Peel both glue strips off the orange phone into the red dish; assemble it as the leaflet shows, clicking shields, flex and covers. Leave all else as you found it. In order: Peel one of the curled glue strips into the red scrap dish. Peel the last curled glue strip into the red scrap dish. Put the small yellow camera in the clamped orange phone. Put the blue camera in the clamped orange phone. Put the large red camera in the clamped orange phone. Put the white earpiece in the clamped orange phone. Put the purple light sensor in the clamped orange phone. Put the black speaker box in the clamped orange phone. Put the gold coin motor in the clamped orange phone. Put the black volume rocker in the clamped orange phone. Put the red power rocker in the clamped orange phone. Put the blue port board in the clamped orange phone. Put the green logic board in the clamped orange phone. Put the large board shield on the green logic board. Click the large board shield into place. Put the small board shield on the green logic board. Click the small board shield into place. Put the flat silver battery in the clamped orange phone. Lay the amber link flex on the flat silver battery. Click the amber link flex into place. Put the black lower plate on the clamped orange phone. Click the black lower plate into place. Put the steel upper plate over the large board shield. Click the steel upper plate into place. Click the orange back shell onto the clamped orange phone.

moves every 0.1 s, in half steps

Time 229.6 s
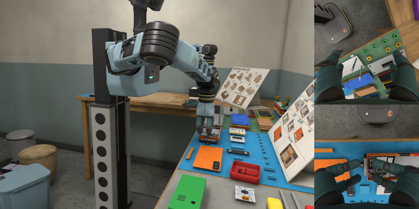C513 R547572444502600500533499594021t519481609i519519609m481520609r481481609e499492391 L575542570500600500576500565112t519566631i519434631m481434631r481566631e521485624

R539468351496502493500e420492460
R541476343496502493500m500499500r500501500
R542488339496500493500
R542496339496500493500
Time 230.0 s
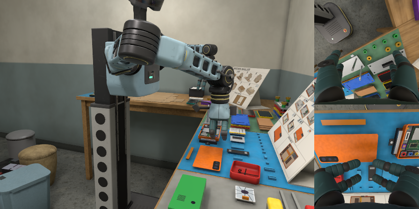C513 R554569420506600499534499594021t519481609i519519609m481519609r481481609e487492385 L575542569500600500576500565112t519566631i519434631m481434631r481566631e521485624

R540506339496502493500m500499500r500501500
R540512339494502492500e481512493
R540516337494502492500
R542518337494502492500
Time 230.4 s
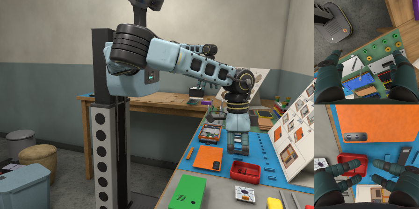C513 R561571394510600498534499594021t519481609i519519609m481518609r481482609e483494383 L575542569500600500576500565112t519566631i519434631m481434631r481566631e521485624

R541518341494502490500
R539518349
R535516362494500492500
R532514376494500492500e544516514
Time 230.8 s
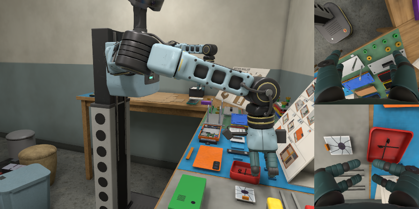C513 R568573371513599496535499594021t519481609i519519609m481518609r481482609e486498384 L575542569500600500576500565112t519566631i519434631m481434631r481566631e521485624

R526514395e543520516
R523512415495502495500e543518518
R519514439
R513514460
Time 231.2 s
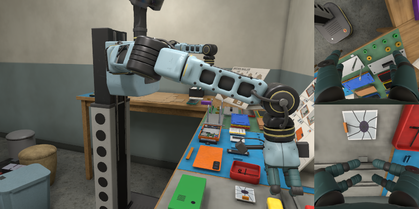C513 R571576357515599495535499594021t519481609i519519609m481518609r481482609e493501386 L575542569500600500576500565112t519566631i519434631m481434631r481566631e521484624

R508512479
R504506493499500498500
hold
R500498500
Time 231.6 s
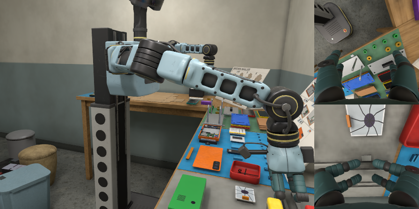C513 R572577355516599494535500594021t519481609i519519609m481518609r481482609e495503387 L575542569500600500576500565112t519566631i519434631m481434631r481566631e521484624

hold
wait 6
R500508500500498500500
R502518499
R505526497500496500500
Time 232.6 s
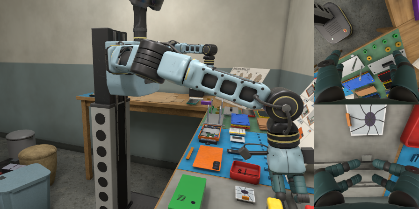C513 R573578355516598494535500594021t519481609i519519609m481518609r481482609e496503388 L575542569500600500576500565112t519566631i519434631m481434631r481566631e521484624

R504526499
R502518499
hold
hold
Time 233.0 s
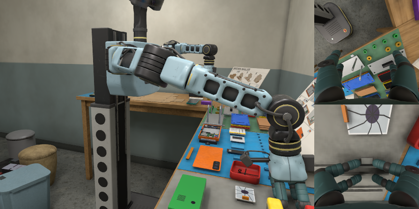C513 R573581355516599495534500594021t519481609i519519609m481518609r481482609e497506389 L575542569500600500576500565112t519566631i519434631m481434631r481566631e521484624

hold
Rt500505500i500495500m500495500r500505500
hold
Rt500505500i500495500m500495500r500505500
Rt500505500i500495500m500495500r500505500
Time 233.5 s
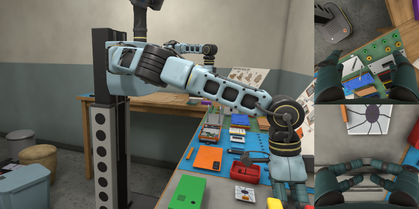C513 R573581355516598495534500594013t519486609i519515609m481515609r481486609e498506389 L575542569500600500576500565112t519566631i519434631m481434631r481566631e521484624

Rt500505500i500495500m500495500r500505500
Rt500500499i500500499m500495500r500505500
Rt500499499i500500499m500495500r500505500
Rm500495500r500505500
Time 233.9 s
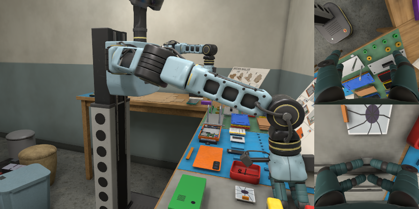C513 R573581355516599495534500594012t519486609i519514609m481508609r481492609e498506389 L575542569500600500576500565112t519566631i519434631m481434631r481566631e521484624

Rt500501499i500498499m500500499r500500499
Rt500503499i500496498m500498498r500502498
Rt500504498i500495497m500497497r500503497
Rm500497498r500503498
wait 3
R496488507
R493478517
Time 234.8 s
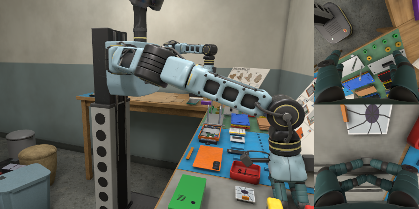C513 R573581355516599495534500594011t519487609i519514609m481507608r481494608e497505389 L575542569500600500576500565112t519566631i519434631m481434631r481566631e521484624

R489464541
R485456564
R482448595e451452481
R480444619500500500500
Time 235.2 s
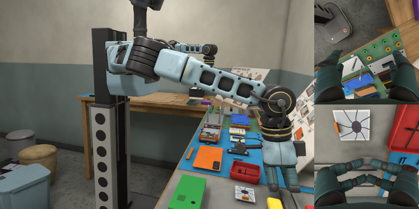C513 R572575363517598494534500594011t519487609i519514609m481507608r481494608e491500385 L575542569500600500576500565112t519566631i519434631m481434631r481566631e521484624

R477448639
R476458651
R474472657
R475484659
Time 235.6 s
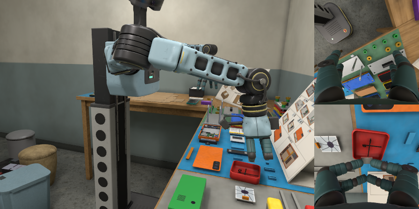C513 R568568386517598493534501594011t519487609i519514609m481507608r481494608e485494384 L575542569500600500576500565112t519566631i519434631m481434631r481566631e521485624

R473498659e514480508
R475506661
R473514661
R473516661
